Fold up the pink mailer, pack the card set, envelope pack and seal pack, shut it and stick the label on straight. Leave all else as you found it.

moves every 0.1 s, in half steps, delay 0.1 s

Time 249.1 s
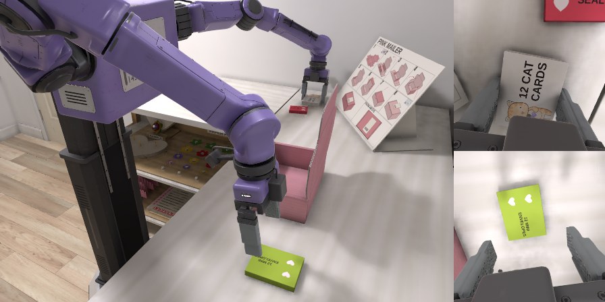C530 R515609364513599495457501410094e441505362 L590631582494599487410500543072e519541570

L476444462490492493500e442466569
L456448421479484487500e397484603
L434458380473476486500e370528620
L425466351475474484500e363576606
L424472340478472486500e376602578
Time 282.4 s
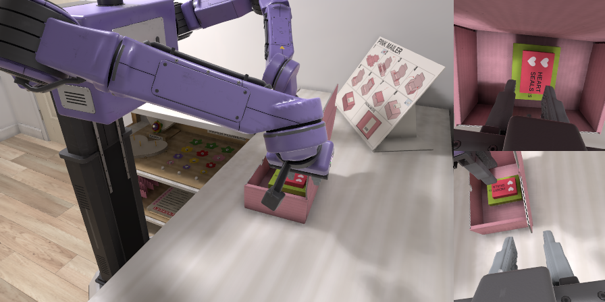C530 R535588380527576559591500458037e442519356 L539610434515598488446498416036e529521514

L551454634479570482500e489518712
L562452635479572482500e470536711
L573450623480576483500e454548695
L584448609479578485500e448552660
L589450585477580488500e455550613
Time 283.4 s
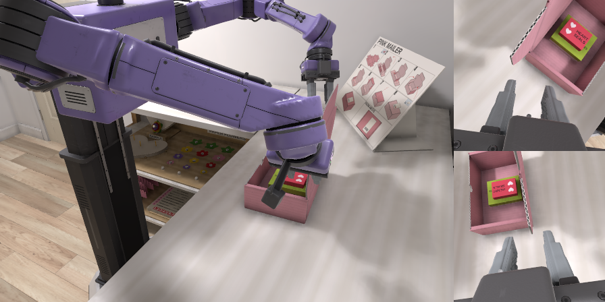C530 R536587380527577558591500458037e442519356 L567591467497586449400497500036e522532565

L549474474471572499500
L529484477474560501500
L515492486482540501500
hold
L501498498496510499500
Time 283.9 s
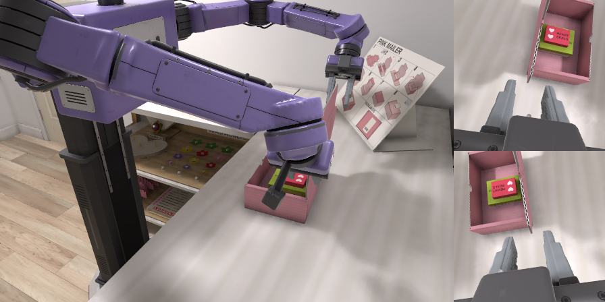C530 R536588380527577558591500458037e442519356 L575587463473577442409499541036e528536553

hold
L498500499
hold
hold
Le500486497
L500500500e500470493
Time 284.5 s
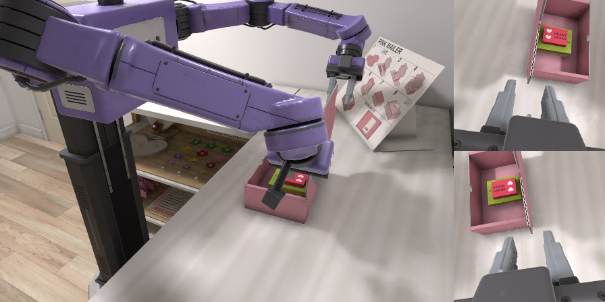C530 R536588380527577558591500458037e442519356 L575587463472576442410500543036e529537552

Le501458488
Le499446484
Le497446483
Le495442479
Le495444476
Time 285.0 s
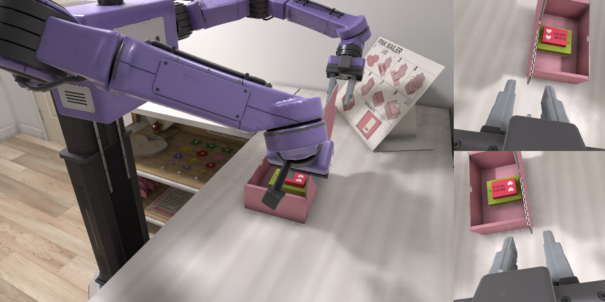C530 R536588380527577558591500458037e442519356 L575587463472576442410500543036e529530550

Le494446474
hold
hold
hold
hold
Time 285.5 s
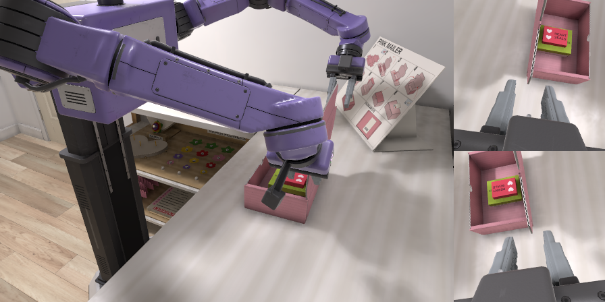C530 R536588380527577558591500458037e442519356 L575587463472576442410500543036e528521546

hold
hold
R503514512500500497500 L493514490
R509530524 L488530479
R514544535 L481544469
R517548537498502499500 L482550464
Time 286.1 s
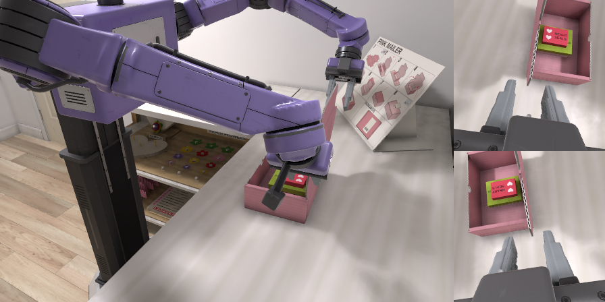C530 R536590382527576558591499458037e442519356 L574590461472577442410500543036e528521545

R516546536 L482546467500498500500
R514538532 L484540471
R508528523 L487526481
R503514512501500498463 L493516490500500500464
hold
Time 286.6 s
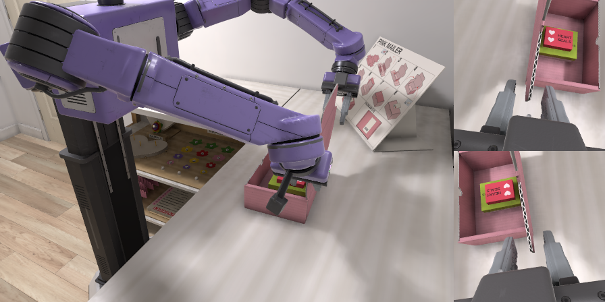C530 R539597388528577558590499457032e446522357 L571597456473577442410500543036e529524542

hold
R500502500500500500500
R499502502500504500500 L498500499500496500500
R491502506498524499500 L490500503500476497500
R483502510500546497500 L481500506498454496500
R475502517499566494500 L470500508496434495500
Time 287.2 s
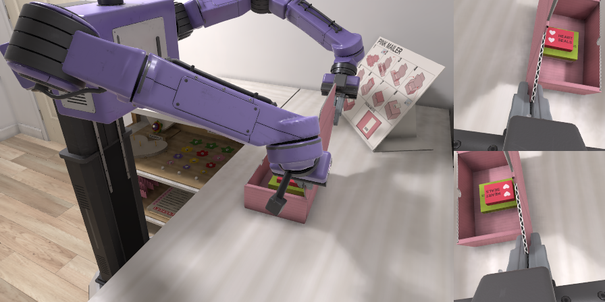C530 R539598388530576557589498455006e446522357 L570598456474577441409500541006e529524542

R471504523499574492500 L464502506493426492500
R473506527498578489500 L460504503491422491500
R473506530498578486500 L460504498488422489500
R475508534499578482500 L459506495487424488500
R476510532500578480500 L459508495484424488500
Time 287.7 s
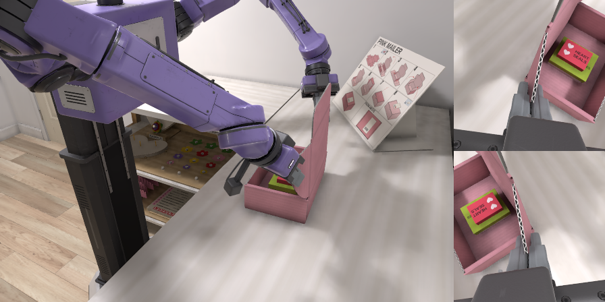C530 R534598392556574537560494420006e437508358 L565598457507575434400506495006e522512552

R479512532501576478500 L462510494482424487500e474416407
R480514530502576477500e571454596 L462512494479424487500e483438391
R483516530502574474500e580480593 L466516492478424486500e495466385
R483520530503574472500 L466518492476426485500
R486522532504574471500 L468520489473428486500
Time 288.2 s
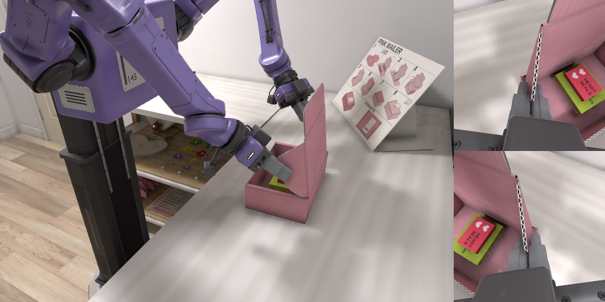C530 R530599398577563503513489401006e446495375 L557600456546564438416510447006e517497537

R489522532508572469500 L469520488472428484500
R492524531508568466500 L471522486467432484500
R493528530507562460500 L471526486465440480500
R488536523497544450500 L473534493463458466500
R486542519487526443512e591610619 L475540497464476454500
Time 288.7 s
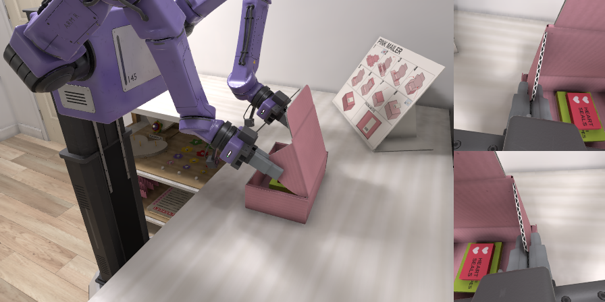C530 R528603404583546468466496406006e464501392 L552603454577546456449503414006e520502513

R488536513484510454500e567596591 L480534500473490458500
R493522510
L492512497
R492502504499500494500
R475494514e500504493
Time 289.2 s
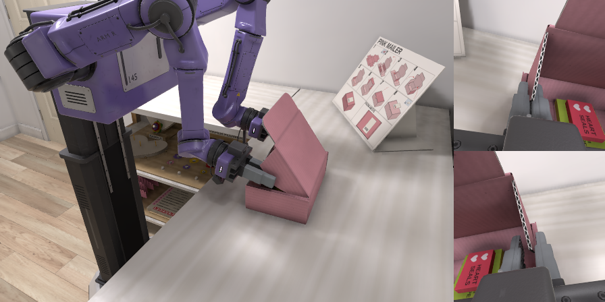C530 R526608406587521457455500410018e475516407 L549608454589521459459499409006e517515490

R455490521502504501500e498504479
R427490521506522509500e495502459
R412492515512544521500e491502454
R410498501516566532500
R418500490520580540500
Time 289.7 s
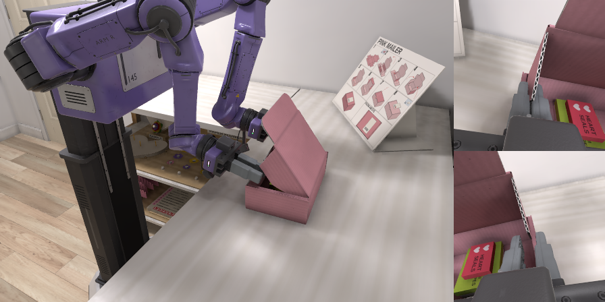C530 R519607409585523453451501413018e475516403 L548608454589521459459499409006e517516490

R426496486524588542500
R432480488527590544540
R440440501535586543500
R449396515542580541500
R460356528547574537500
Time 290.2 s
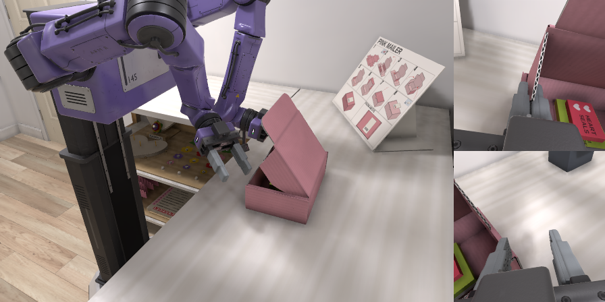C530 R503604407538551423412493453058e472517392 L548608454589521459459499409006e517516490

R466332537550570534500
R472320542551568532500
R486324547554566527500
R533370549560564509500
R589426551564564490500
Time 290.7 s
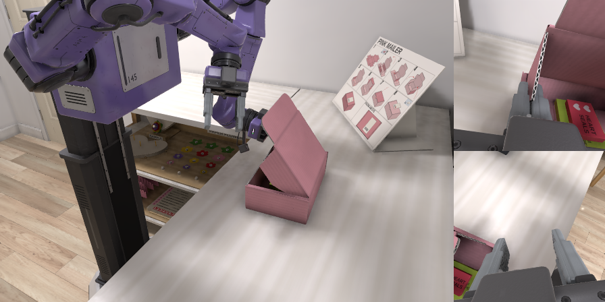C530 R497575413490577437402480492058e460504382 L548608454589521459459499409006e517516490

R643486545566564471500
R676524540564562460500
R694546536561562453500e553626492
R691550533559558454500
R644540523544544463500
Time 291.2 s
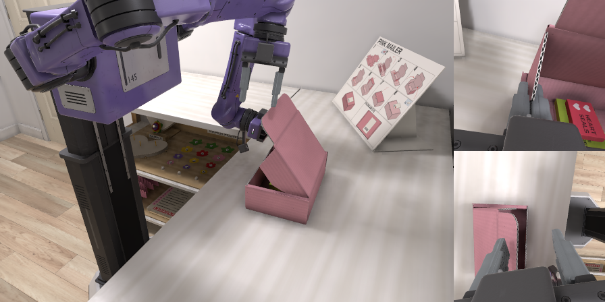C530 R520569422485597479404491525058e465516379 L548608454589521459458499409006e517516490

R588526512
hold
R516504502505506494500
hold
hold
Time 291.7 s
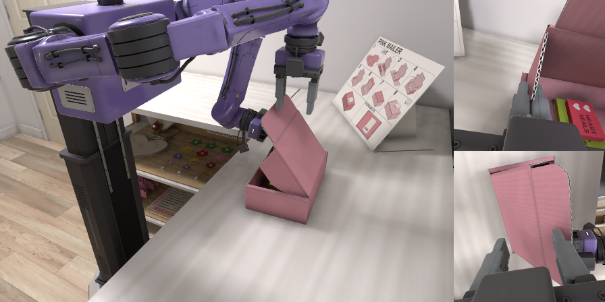C530 R538574425499600500409499542058e469527379 L548608454589521459458499409006e517516490

hold
R501500498
hold
R501500498
R503500500
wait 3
